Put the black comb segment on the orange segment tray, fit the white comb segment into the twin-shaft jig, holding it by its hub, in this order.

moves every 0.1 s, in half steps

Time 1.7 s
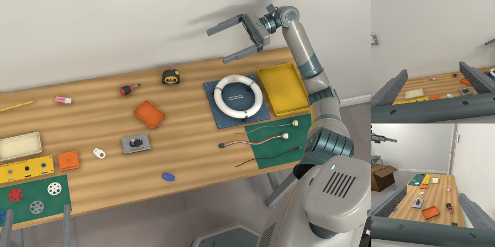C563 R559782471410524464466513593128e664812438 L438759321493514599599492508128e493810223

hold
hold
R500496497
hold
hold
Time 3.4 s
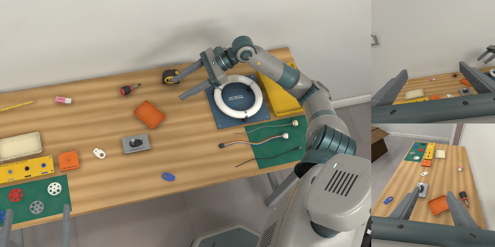C563 R526811441423558473472507596068e652811442 L438758321493514599599492508128e493809223

R417576422512502475500e388526501
R416576420512502475500e377534493
R414574421512502475500e372534484
R416574423515502475500e368534474
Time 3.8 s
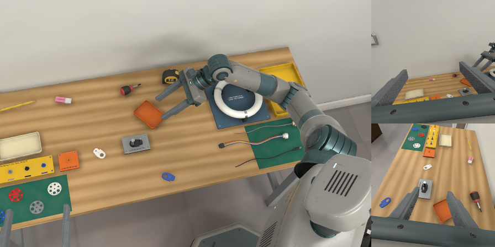C563 R512824428432570478474504596068e633816442 L438758321493514599599491508128e493809223

R418576426513502476500
R423578430512502478500
R432582443509502483500
R443580458507500487500
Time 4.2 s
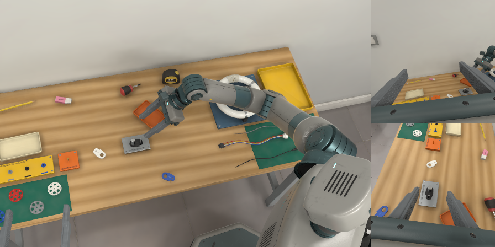C563 R499838417442580484475501597068e614821436 L438758321493514599599491508128e494809223

R458574473
R471560484
R485538493
hold
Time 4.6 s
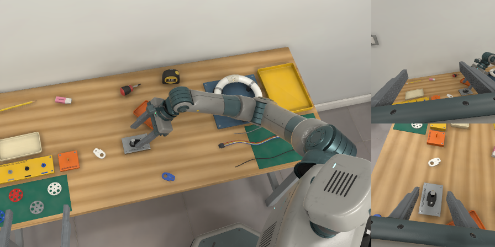C563 R492849413445582486475500597068e609824431 L438758321493514599599491508128e494809223

hold
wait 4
R504496499
hold
hold
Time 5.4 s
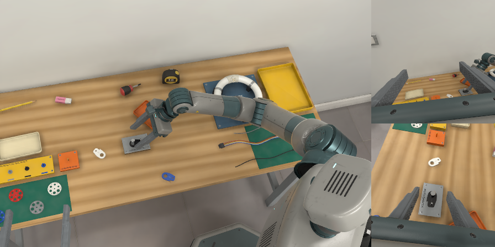C563 R492849413444582486475500597068e609825431 L438758321493514599599491508128e494809223

hold
hold
R501504501502500493478
R501510501503500483500
R501518501508500470500
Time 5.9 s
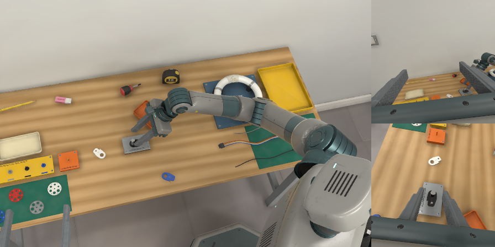C563 R492850413447584486475500597046e607824431 L438758321493514599599492508128e494809223

R501522501511502462500
R503526500512502455500
R503526500511502454500
R503528500513500452500e401458492
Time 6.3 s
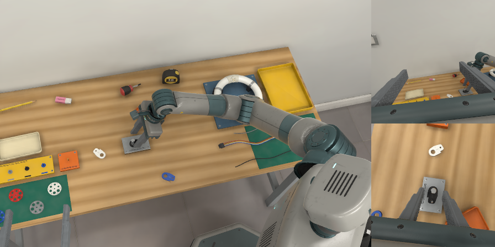C563 R492854413468594492476500597046e593819431 L438758321493514599599491508128e494809223

R503528500511500454500e404448498
R504524502512500458500e414444502
R503520503509500463492e428444505
R503516503506500475500e446456504
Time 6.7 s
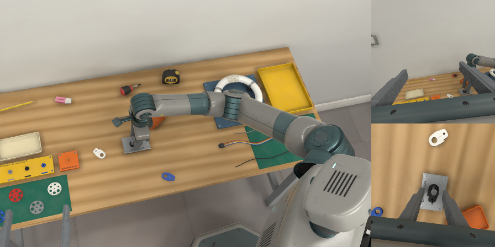C563 R492859413492600498475500597044e579811431 L438758321493514599599491508128e494809223

R504514502503500483500e465468503
R504514502e483480505
R503514500e491486505
R503512500e497492506
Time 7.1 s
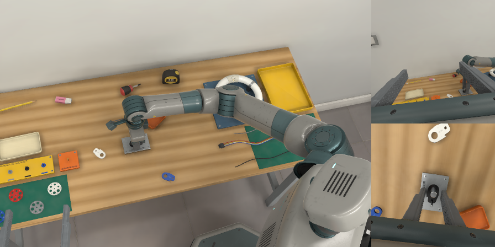C563 R493862413500600500475500597038e575807432 L438758321493513599599491508128e494809223

R503506500
hold
hold
R501498501500500500462
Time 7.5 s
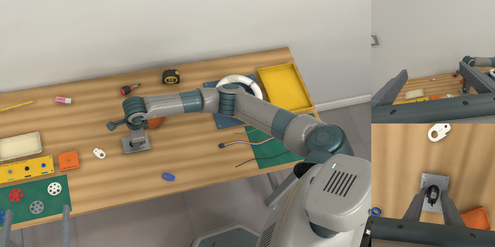C563 R493863413500600500475500597038e575806432 L438758321493514599599491508128e494809223

hold
hold
hold
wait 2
R501486501
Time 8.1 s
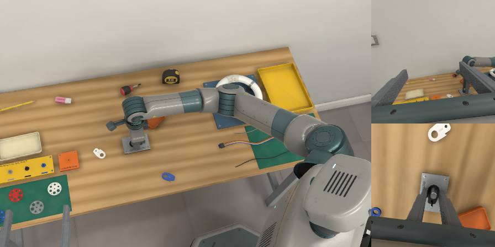C563 R493863413500600500475501597029e575806432 L438758321493514599599491508128e493809223

R501476501
R501466501
R503464500e493476513
R503462500e491470517
